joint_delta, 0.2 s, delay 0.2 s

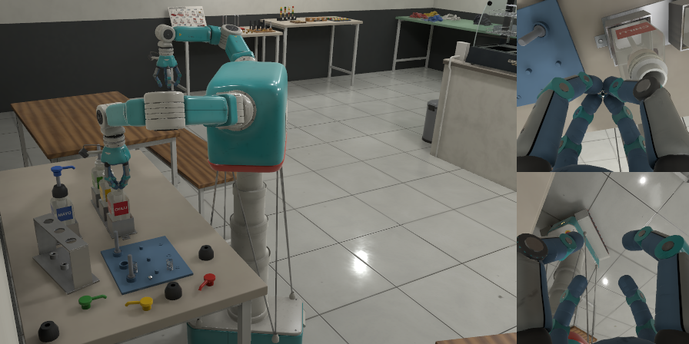R joints 84 94 -69 108 -73 94 13, 399 -423 297, -1 0 -100, -93 -36 1, 49, tips 0 -31 123, 31 0 123, 0 31 123, -31 0 123. L joints 85 92 -89 125 -83 74 23, 359 371 182, 0 1 -100, 90 -44 -1, 7, tips 0 10 122, 10 0 123, 0 -11 123, -10 0 122. Torso joints 442. Base. Camera -155 1731 825, 7 -92 -39, -100 -8 2

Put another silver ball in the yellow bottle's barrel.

R500500500500500500500499t500500500i500500500m500499500r501500500 L552328541407535560608493t500491495i486500492m500514492r514500492 B500500500
